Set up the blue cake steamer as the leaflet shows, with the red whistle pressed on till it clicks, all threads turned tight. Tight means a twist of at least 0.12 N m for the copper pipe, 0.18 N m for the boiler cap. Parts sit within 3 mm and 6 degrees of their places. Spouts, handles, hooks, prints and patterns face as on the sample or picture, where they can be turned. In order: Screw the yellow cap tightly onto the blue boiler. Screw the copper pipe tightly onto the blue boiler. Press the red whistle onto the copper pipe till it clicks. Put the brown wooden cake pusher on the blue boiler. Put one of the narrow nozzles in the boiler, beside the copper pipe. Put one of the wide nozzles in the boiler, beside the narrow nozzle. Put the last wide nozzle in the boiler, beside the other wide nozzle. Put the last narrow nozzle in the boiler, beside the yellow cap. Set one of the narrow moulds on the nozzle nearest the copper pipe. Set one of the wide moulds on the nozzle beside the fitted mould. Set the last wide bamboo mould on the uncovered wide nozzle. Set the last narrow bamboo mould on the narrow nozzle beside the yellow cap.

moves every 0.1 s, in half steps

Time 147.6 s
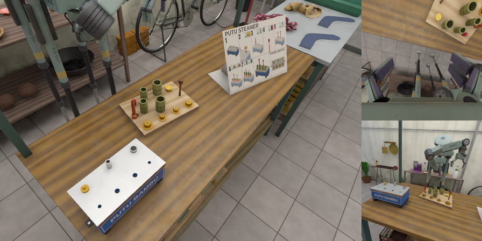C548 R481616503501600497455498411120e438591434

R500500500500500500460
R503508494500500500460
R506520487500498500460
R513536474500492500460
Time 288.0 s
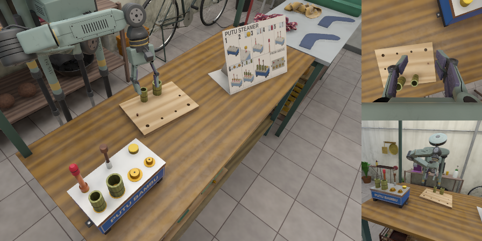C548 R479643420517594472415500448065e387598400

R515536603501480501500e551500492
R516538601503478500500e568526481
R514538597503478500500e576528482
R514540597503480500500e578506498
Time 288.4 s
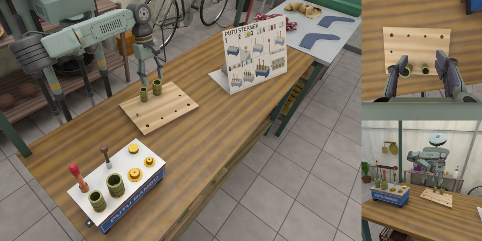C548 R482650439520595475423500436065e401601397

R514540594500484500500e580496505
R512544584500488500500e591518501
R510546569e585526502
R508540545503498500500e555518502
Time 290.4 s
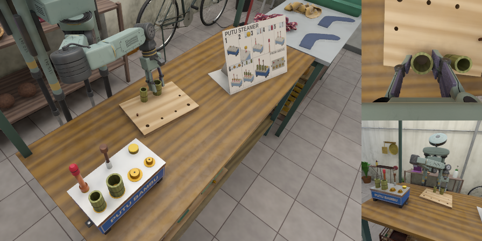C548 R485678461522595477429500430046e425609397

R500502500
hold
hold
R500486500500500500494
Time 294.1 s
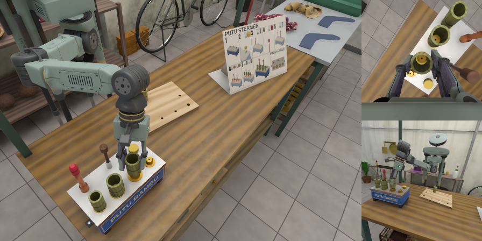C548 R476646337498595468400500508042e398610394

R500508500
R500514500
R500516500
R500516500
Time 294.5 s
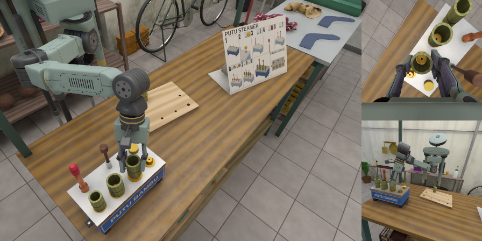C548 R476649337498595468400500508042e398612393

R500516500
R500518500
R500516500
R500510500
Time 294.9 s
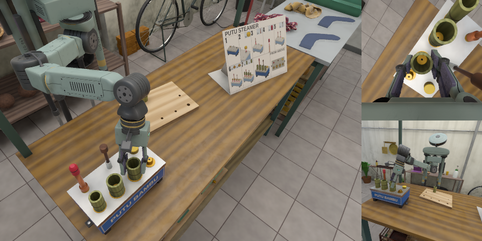C548 R476652337498595468400500508042e397613393

hold
hold
R500500500500500500515
hold
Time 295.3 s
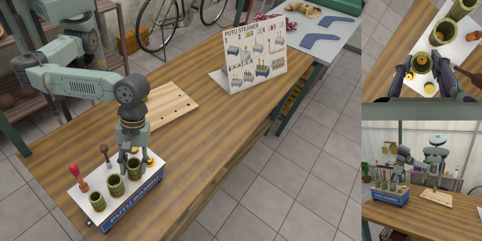C548 R476653337498595468400500508046e397613393

hold
hold
hold
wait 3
R500484500
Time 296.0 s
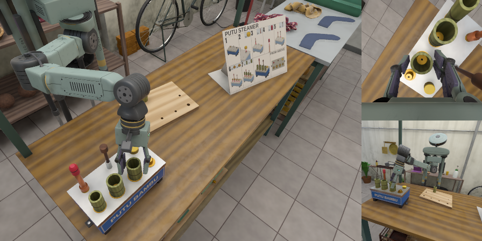C548 R476653337498595468400500508057e397613393

R500466503
R499444513
R498432528
R498436555
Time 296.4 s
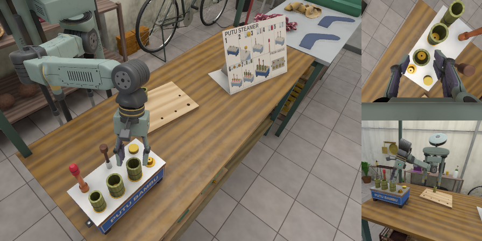C548 R476642340498595468400500507057e398608395

R495450580500498500500
R493472594
R495492601501498501500
R496508605501498501500
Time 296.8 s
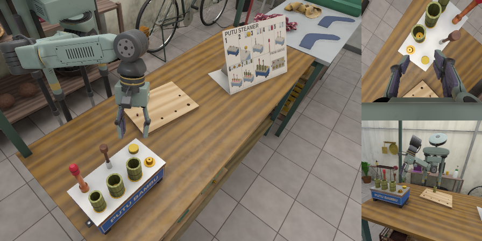C548 R475635360499595467400501506057e391603397

R495516604501498501500
R495522606501496501500e483506501
R495528601
R496532602503498500500
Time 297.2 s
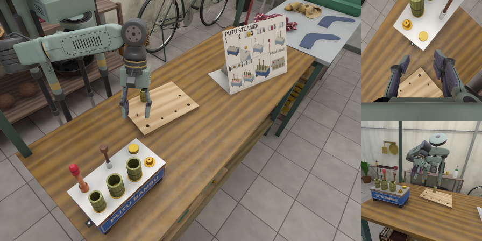C548 R474639382499594467400500504057e387603398

R496532602503498500500
R495530601503498500500
R495530604503496500500
R495532604
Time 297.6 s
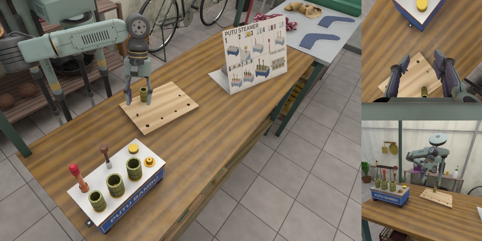C548 R473645404500594467400500502057e388602398

R495532604501498501500
R496530602501498501500e538494497
R496530602503496500500
R496534599
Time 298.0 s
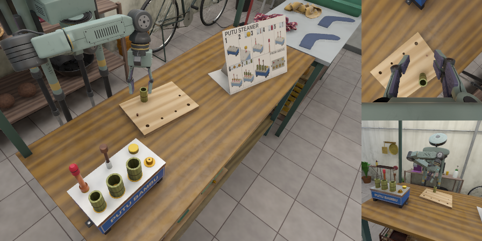C548 R472652425500594467400500500057e395600398

R496538599503498500500
R497540587
R498542571
R498538544
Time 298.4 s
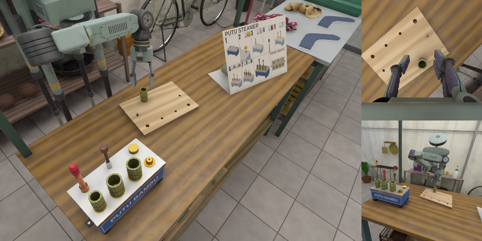C548 R471660444501594467400500499057e408596399

R500530524
R499516510
hold
hold
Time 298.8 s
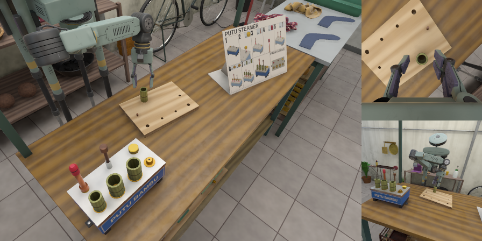C548 R471664447501595468400500499057e411596400

hold
hold
R500512500
R500526500
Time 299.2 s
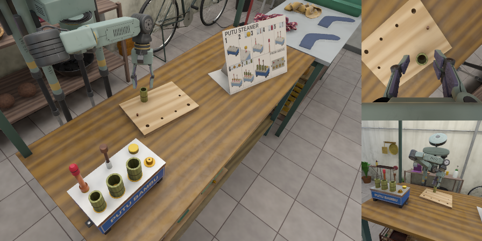C548 R471666447501595468400500499057e411597399

R500538500e512518492
R500544500
R500542500500498500500
R500532500500498500472
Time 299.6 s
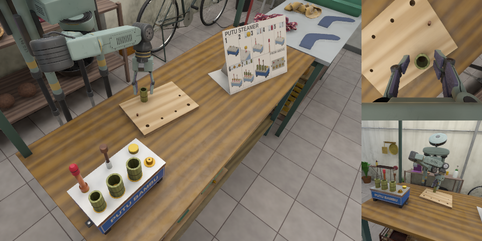C548 R471674447501595468400500498057e414600398

R500524500500500500500
R500516500
R500508500
R500504500
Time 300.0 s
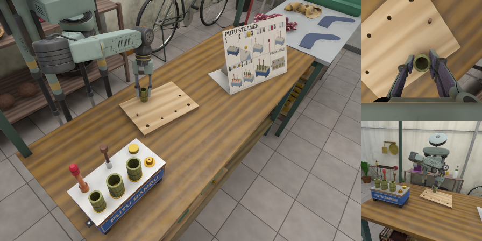C548 R471678447500595468400500498033e415602398

hold
hold
R501486496
R501470487500500500494
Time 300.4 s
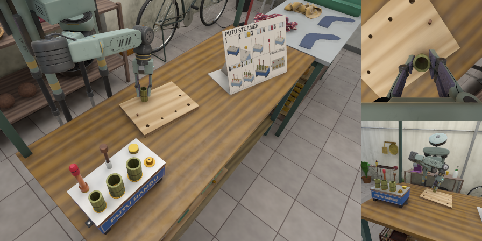C548 R471676446501595468400500498033e414601398

R504458463500502500500
R511454437500506500500
R514454416500508500500
R515460406500510500500
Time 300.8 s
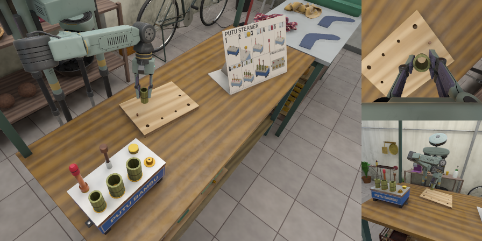C548 R473666432499595469400500503033e403600397

R514466402497512500500e459508498
R517468399497512500500
R518468397497512500500
R516468396499512499500
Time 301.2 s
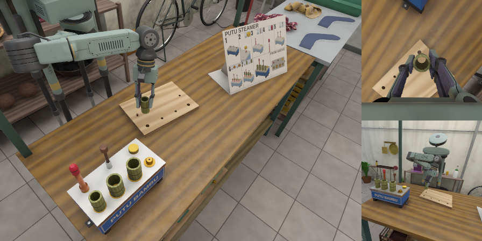C548 R477659410496595469401500512033e395602397

R515468397499512499500
R517468399499512499500
R518468397497512500500
R517470402497510500500
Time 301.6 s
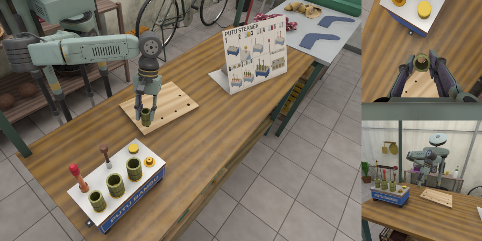C548 R480652387493595469402500521033e394601397

R518468397497510500500
R518468400499512499500
R519470399499512499500
R518474400497510500500
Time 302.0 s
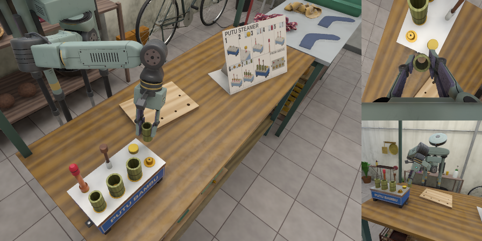C548 R483646368491595471404500529033e400601397

R517482407497508500500
R516492417
R512508446
R507518469497500500500
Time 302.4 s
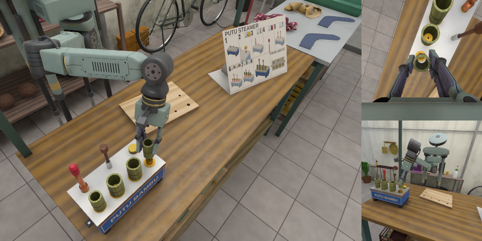C548 R486645350489595470405500532033e408602397

R504514490
hold
R501500501
hold
hold
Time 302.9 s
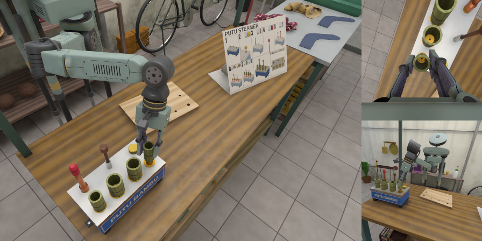C548 R487646349490595470405500532033e409603396

R500506500
R500510500
R500514500
R500516500
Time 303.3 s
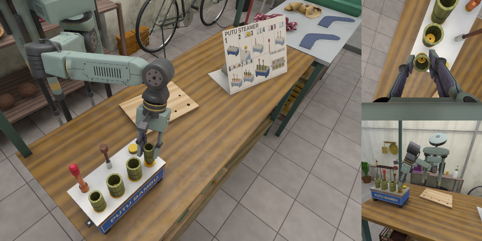C548 R487648349489595470405500532033e409604396

R500516500
R500516500
R500518500
R500516500
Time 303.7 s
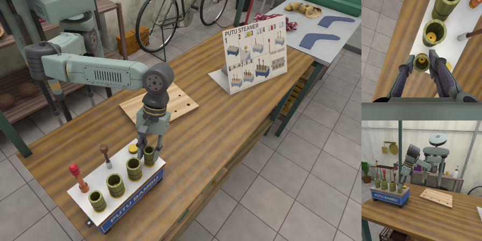C548 R487652349489595470405500532033e408605395

R500510500
hold
hold
R500502500500500500515
hold
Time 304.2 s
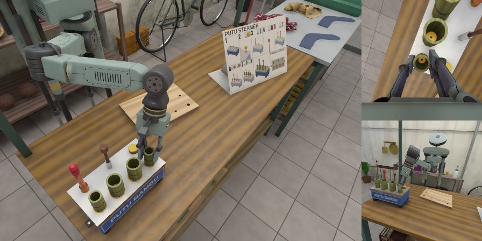C548 R487653349490595470405500532033e408606395

hold
hold
hold
hold
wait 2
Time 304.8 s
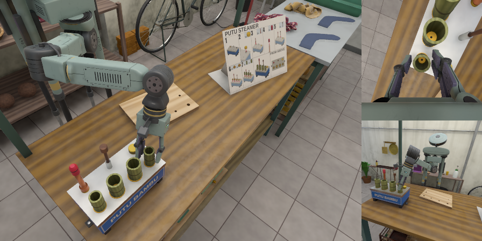C548 R487653349490595470405500532048e408606395

R501484501500500500540
R501466501500500500540
R502444504500500500540
R503426508500500500535e513474512
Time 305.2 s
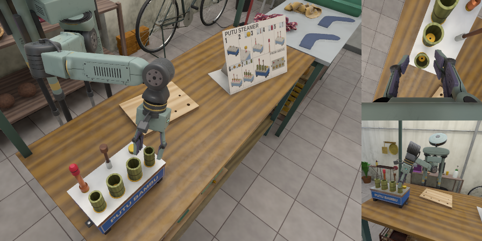C548 R487648349490595470405500532059e409603396

R503412514
R506408517
R506410517
R505424515
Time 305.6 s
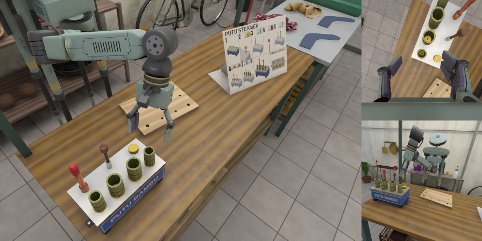C548 R488626353490595470405500532090e413595401

R503444511
R503464506
R503484503
R500496500
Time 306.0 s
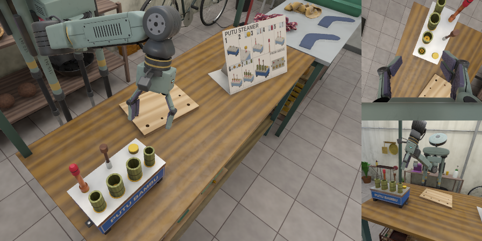C548 R489617354490595470405500532090e416591403

hold
hold
hold
hold
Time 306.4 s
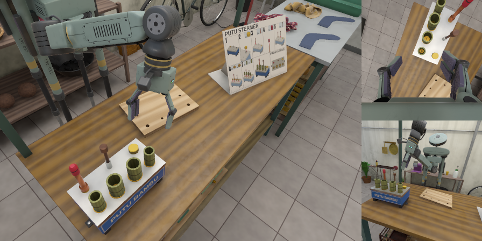C548 R489618354490595470405500532090e416591403

hold
hold
hold
hold
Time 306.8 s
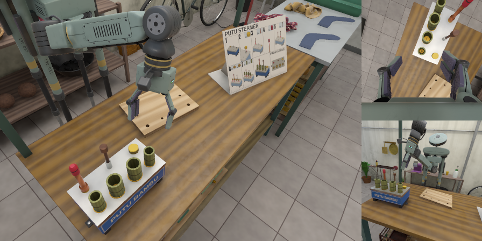C548 R489618354490595470405500532090e416591403

done
